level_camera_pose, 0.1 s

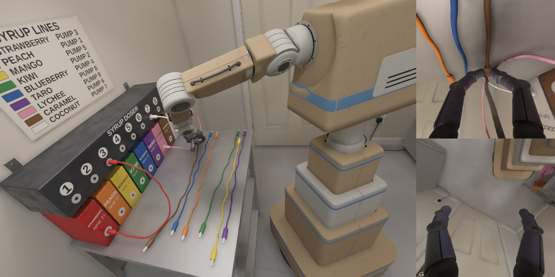R 696 323 954, 0 100 0, -97 0 -25, 126, tips 0 -74 146, 0 74 147. L -182 584 817, 2 81 59, -100 0 4, 8, tips 0 16 146, 0 -8 148. Base. Camera 609, -13 57 81, 98 22 0
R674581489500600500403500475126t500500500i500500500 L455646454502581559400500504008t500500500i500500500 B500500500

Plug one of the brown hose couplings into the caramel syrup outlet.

L454646453502581558400500504000t500483492i500527485
